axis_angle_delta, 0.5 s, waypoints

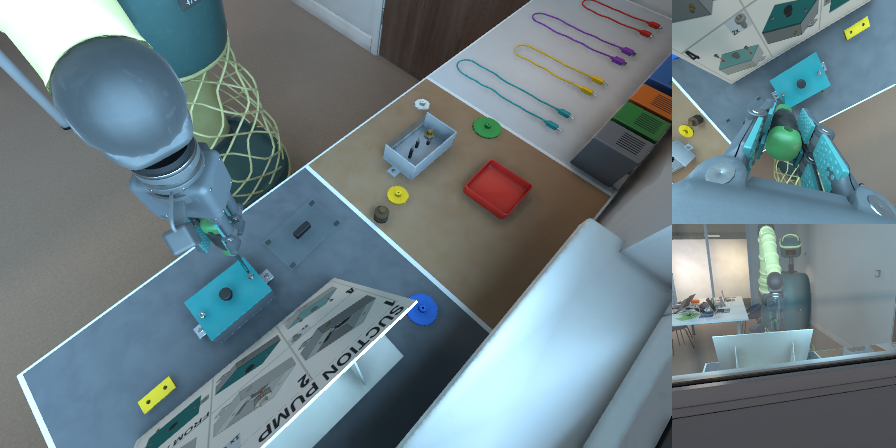R 706 -388 231, 0 0 -100, -85 -53 0, 31. Camera 960 -454 645, -28 37 -89, 80 60 -1

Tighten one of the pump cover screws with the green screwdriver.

position: 0.1 -0.2 0.1; rotation: 0.00 0.00 1.00 66.3; gripper: 2.1
